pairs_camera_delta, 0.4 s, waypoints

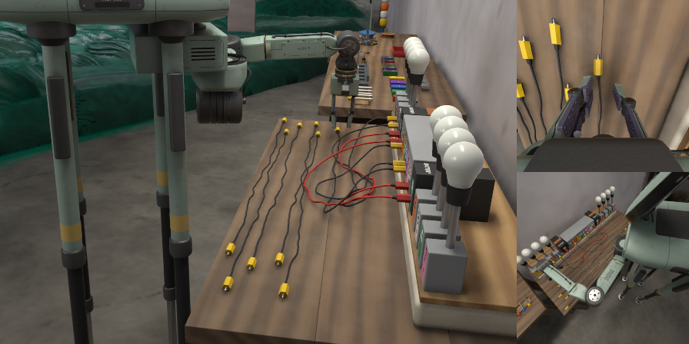R 262 -161 1878, -1 89 45, 99 6 -9, 34. Base. Camera 588, 2 -93 -37

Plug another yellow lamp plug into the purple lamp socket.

position x=-1 y=+2 z=+2 rotation rx=+0.2 ry=-0.2 rz=-0.1 grip=-1 | base forward=+0 left=+0 turn_left=+0.0
